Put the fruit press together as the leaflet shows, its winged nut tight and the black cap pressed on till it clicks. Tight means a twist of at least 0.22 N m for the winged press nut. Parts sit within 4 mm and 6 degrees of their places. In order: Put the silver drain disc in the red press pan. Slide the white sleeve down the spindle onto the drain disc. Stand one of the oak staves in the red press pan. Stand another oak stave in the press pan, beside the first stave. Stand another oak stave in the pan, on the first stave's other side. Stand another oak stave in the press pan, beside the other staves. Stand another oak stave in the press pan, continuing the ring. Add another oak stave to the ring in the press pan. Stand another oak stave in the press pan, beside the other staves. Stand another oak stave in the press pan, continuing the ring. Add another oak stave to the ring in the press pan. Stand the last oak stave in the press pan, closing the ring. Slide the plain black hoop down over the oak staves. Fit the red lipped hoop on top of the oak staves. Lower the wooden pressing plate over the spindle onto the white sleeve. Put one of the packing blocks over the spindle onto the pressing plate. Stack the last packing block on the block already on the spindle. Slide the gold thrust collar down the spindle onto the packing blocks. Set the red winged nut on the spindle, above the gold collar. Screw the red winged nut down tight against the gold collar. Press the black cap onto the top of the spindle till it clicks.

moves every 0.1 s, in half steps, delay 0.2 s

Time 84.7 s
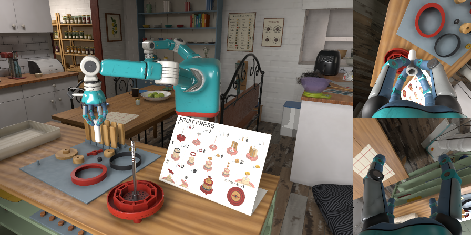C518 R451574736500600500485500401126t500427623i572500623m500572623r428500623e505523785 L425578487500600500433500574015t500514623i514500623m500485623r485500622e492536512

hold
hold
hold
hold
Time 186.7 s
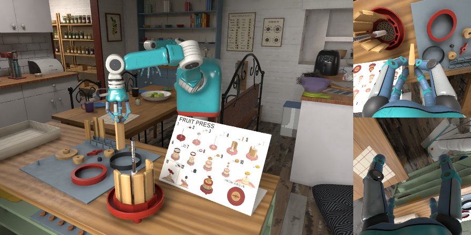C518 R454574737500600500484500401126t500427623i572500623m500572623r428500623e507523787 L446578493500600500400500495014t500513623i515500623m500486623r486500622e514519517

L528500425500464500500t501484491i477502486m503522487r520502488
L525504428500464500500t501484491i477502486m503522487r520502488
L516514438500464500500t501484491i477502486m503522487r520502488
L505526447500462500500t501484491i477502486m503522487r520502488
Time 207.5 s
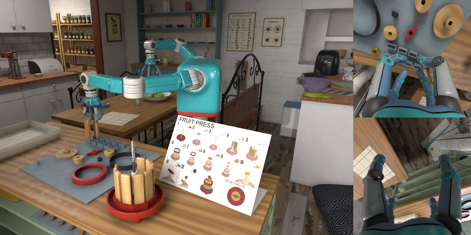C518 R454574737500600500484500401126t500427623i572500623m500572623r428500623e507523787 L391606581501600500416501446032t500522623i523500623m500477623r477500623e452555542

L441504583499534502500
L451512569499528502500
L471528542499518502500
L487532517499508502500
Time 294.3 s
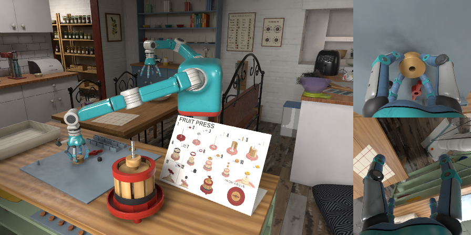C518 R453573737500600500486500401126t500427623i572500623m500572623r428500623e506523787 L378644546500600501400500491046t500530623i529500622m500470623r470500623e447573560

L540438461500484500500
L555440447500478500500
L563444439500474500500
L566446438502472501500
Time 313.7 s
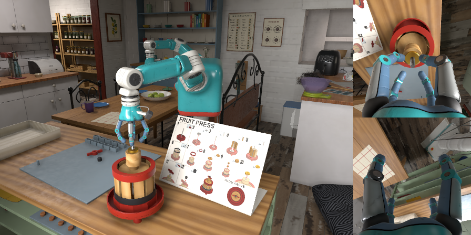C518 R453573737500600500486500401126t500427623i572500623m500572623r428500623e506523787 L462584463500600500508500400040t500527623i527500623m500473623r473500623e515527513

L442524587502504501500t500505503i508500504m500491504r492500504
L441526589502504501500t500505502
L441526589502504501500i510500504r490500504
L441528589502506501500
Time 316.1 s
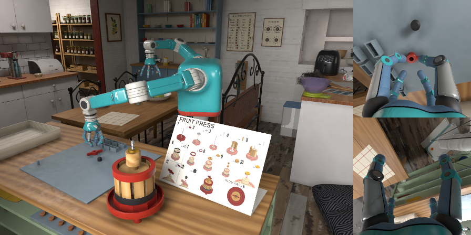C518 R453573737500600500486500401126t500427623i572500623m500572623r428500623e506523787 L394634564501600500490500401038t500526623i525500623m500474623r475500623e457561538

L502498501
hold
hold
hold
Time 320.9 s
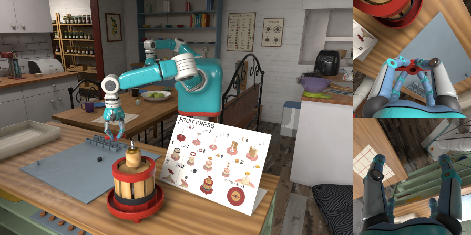C518 R453573737500600500486500401126t500427623i572500623m500572623r428500623e506523787 L440596498500600500443500418022t500516622i515500622m500480623r478500623e510529513

L557446418500516500500i482498490r523498488
L557446416500518500500i482498490r523498488
L556450420498516499500i482498490r523498488
L546456432498514499500i482498490r523498488
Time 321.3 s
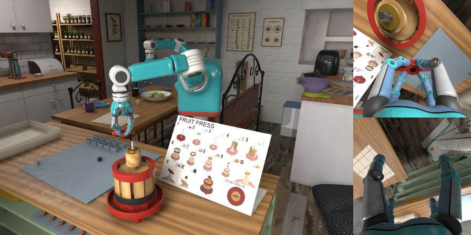C518 R453573737500600500486500401126t500427623i572500623m500572623r428500623e506523787 L452585480500600500434500425022t500516622i515500622m500480623r478500623e517526513

L536466448500510500500i482498490r523498488
L520480473500506500500i482498490r523498488
Li482498490r523498488
Li482497490r523497488
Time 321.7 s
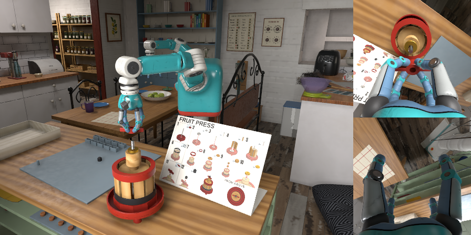C518 R453573737500600500486500401126t500427623i572500623m500572623r428500623e506523787 L463577466500600500427500432022t500516622i515500622m500480623r478500623e517526513

Li482497490r523497488
Li482497490r523497488
Li482497491r523497488
Li482497491r523497488
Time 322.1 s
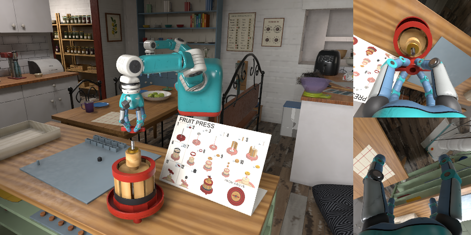C518 R453573737500600500486500401126t500427623i572500623m500572623r428500623e506523787 L463576465500600500426500433022t500516622i515500622m500480623r478500623e517526513

Li482497490r523497488
L501500498i482497490r523497488
L498512485504500499500i482497490r523497488
L497526474506500500500i482497490r523497488
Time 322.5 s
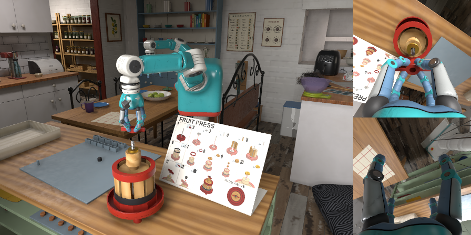C518 R453573737500600500486500401126t500427623i572500623m500572623r428500623e506523787 L463576464500600500426500433022t500516622i515500622m500480623r478500623e517526513

L498530479504500499500i482497490r523497488
L501524490i482497490r523497488
L502518499i482496490r523497488
L502514501i482496490r523496488
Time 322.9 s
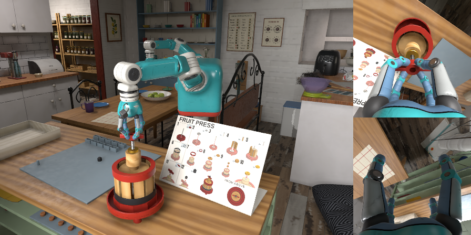C518 R453573736500600500486500401126t500427623i572500623m500572623r428500623e506523787 L463582460501600503426503433022t500516622i515500622m500480623r478500623e512529512

L502508501i482496490m499524486r523496488
L502500501500502500500i483496490m499524487r523496488
L501500498502516501500i483496490m499524487r523496488
L501500498502532501500i483496490m499524487r523496488
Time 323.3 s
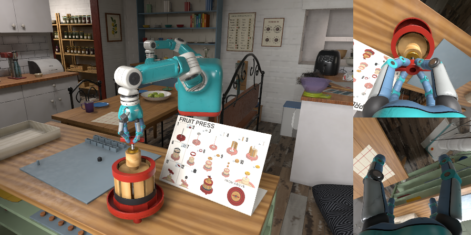C518 R453573737500600500486500401126t500427623i572500623m500572623r428500623e506523787 L463584461501600503426503433022t500516622i515500622m500480623r478500623e512529512

L500500500500538500500t500487493i483496491m499524487r524496488
L500500500498538499500i483496490r524496487
L500500500500538500500i483496490r524496487
L500500500500540500500i483496490m499524486r524496487
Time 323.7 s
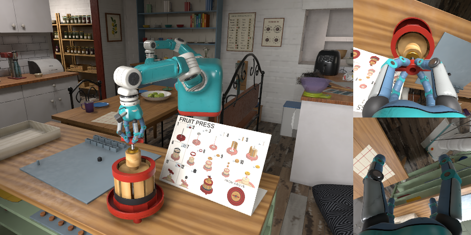C518 R453573737500600500486500401126t500427623i572500623m500572623r428500623e506523787 L463584461501600503413503451022t500516622i514500622m500480623r478500623e511530512

L502500501500540500500i483496490m499524486r524496487
L502500501500540500500i483496491m499524487r523496488
L502500501501538498500i483496491m499524487r523496488
L502500501501538498500i483496491m499524487r523496488
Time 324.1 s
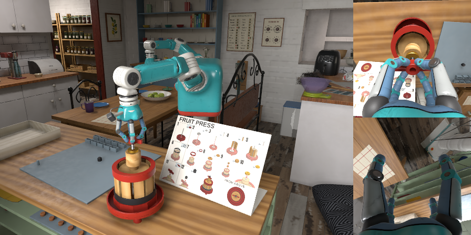C518 R453573737500600500486500401126t500427623i572500623m500572623r428500623e506523787 L462584461502600503402502478022t500516622i515500622m500481622r478500622e511530512

L502500501500538500500i483496491m499524487r524496487
L502500501500538500500i483496491m499524486r524496487
L502500501500540500500i483496491m499524486r523496487
L502500501500540500500i483496491m499524487r523496488
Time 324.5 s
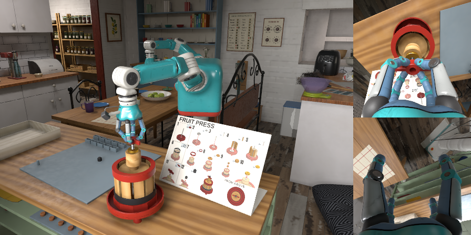C518 R453573737500600500486500401126t500427623i572500623m500572623r428500623e506523787 L462585461503600502400503503022t500516622i515500622m500481622r478500622e511530512

L504500501500538500500i483496491m499524487r523496488
L504500501501538498500i483496491m499524486r523496488
L504498499501538498500i483496491m499524486r523496487
L504498499500536500500i483496491m499524486r523496487
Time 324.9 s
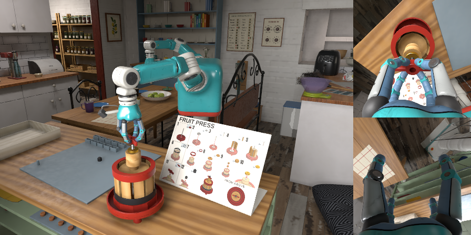C518 R453573737500600500486500401126t500427623i572500623m500572623r428500623e506523787 L462585461503600501406502535022t500516622i515500622m500481622r478500622e511529512

L504500499500522500500i483495491m499524486r523496488
Li483495491m499524486r523496488
Lt500487493i483495491m499524486r523496488
Li483495491m499524486r523496488
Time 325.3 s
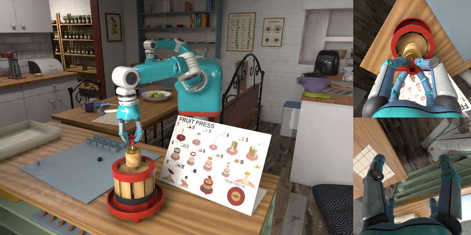C518 R453573737500600500486500401126t500427623i572500623m500572623r428500623e506523787 L462585461503600501415502553022t500516622i515500622m500481622r478500622e511529512

Lt500490495i487497494m499519491r518498492
Lt500497499i495499499m500507498r506499498
Lt500501500i501500500m500499500r499500500
Lt500502500i502500500m500498500r498500500
Lt500503499i503500499m500497499r497500499
Lt500504500i504500500m500496500r497500500
Lt500512500i515500500m500488500r488500500
Lt500519501i520500501m500480501r480500501
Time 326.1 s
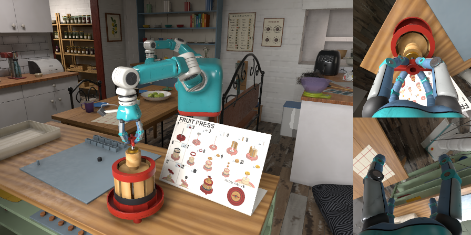C518 R453573737500600500486500401126t500427623i572500623m500572623r428500623e506523787 L462585461503600501415502553028t500519622i518500623m500478622r475500622e511529512

Lt500527500i527500500m500475500r474500500
L500498500500502500500t500524501i528500500m500472500r472500500
Lt500528500i530500500m500475500r471500500
L502496501500500500500t500525500i529500500m500474500r479500500
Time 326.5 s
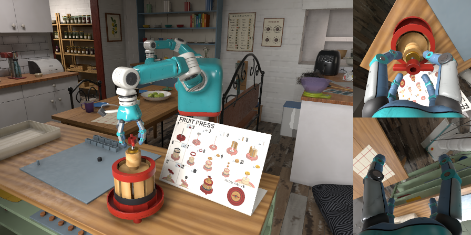C518 R453573737500600500486500401126t500427623i572500623m500572623r428500623e506523787 L462585461503600501415503553072t500543624i540500624m500457624r454500624e511529512

Lm500483499
Lt500509499r495500499
Lt500502499i502500499
Lt500502500m500499500
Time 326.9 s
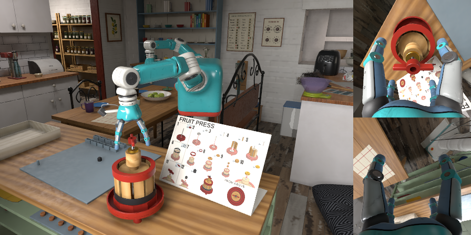C518 R453573737500600500486500401126t500427623i572500623m500572623r428500623e506523787 L462585461504600501416503553126t500571624i572500624m500429624r429500624e511529512

Lt500501500
L491498508499500502500
L476498518499500504500
L466498524499500504500
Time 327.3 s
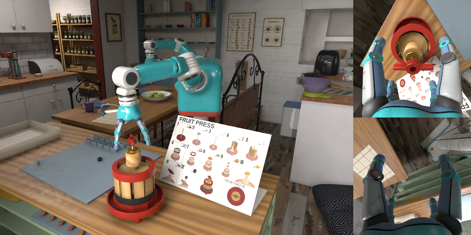C518 R453573737500600500486500401126t500427623i572500623m500572623r428500623e506523787 L462585461503600501415503553126t500573623i572500623m500427623r428500623e511529512

L466498526499500504500
L462498510499500504500
L456498485
L449500483
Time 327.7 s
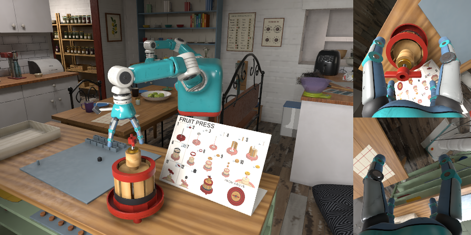C518 R453573737500600500486500401126t500427623i572500623m500572623r428500623e506523787 L455585466501600500415501553126t500573623i573500623m500427623r428500623e511529512

L440502500
L446502522
L459500542
L481498553m500503501
